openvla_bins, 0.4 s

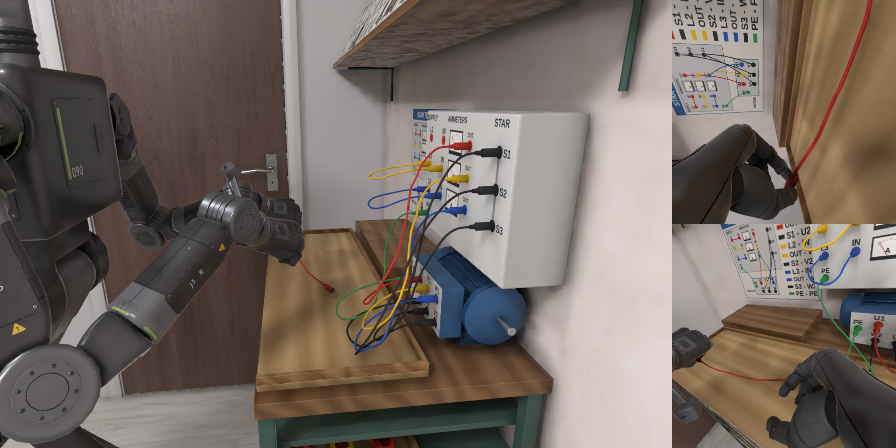R -121 53 837, -26 45 85, 93 -11 35, 14, tips 15 26 124, 15 68 126, 6 44 74, -10 40 66, -22 39 59. L -129 19 1161, -1 41 91, -99 15 -8, 1, tips 13 -35 125, 16 -57 126, 7 -44 67, -10 -42 59, -21 -40 54. Base. Camera 418, -1 -96 -28

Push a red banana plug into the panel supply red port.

128 128 128 128 128 128 38 128 128 128 128 128 128 128 128 128 128 128 128 128 128 128 141 88 101 170 171 131 0 128 128 128 128 128 128 128 128 128 128 128 128 128 128 128 128 128 128
